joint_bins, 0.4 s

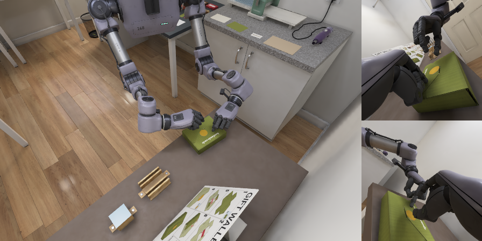R joints 33 -9 83 66 -84 -66, 593 32 93, 16 65 -74, 9 74 67, 19, tips 15 22 125, 22 69 126, 5 44 74, -11 40 66, -27 37 60. L joints 25 2 92 58 -73 -51, 618 105 49, 29 -45 -85, -45 71 -53, 0, tips 21 -44 80, 20 -48 125, 5 -44 75, -11 -40 66, -27 -37 60. Torso joints 443. Base. Camera 1057 -207 765, -59 20 -78, 35 94 -2

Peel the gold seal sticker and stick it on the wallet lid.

128 127 124 127 130 124 37 128 128 128 128 127 128 128 128 129 128 128 127 128 129 127 128 128 128 128 128 128 0 128 128 128 128 128 128 128 128 128 128 128 128 128 128 128 128 128 128 128
